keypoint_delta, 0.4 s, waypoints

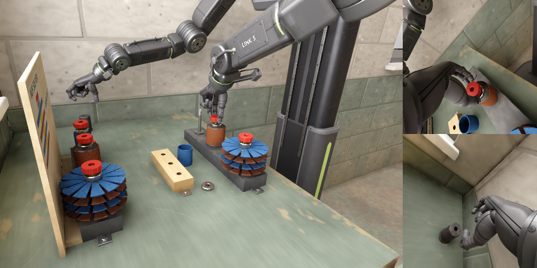R -401 256 845, -18 98 -1, -98 -18 -9, 26, tips 13 13 90, 13 66 91, 5 36 63, -9 33 56, -18 33 50. L 52 235 690, 2 100 -1, 32 -1 -95, 36, tips 12 -14 105, 20 -63 105, 5 -64 105, -8 -34 55, -19 -33 49. Base. Camera 358, 1 39 92, 100 -4 0

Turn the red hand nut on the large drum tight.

R501499499504501501496499500t500500500i500500500m500500500r500500500l500500500 L502500498528500538464499461t500499500i500500500m500500500r500500501l501500501 B500500500
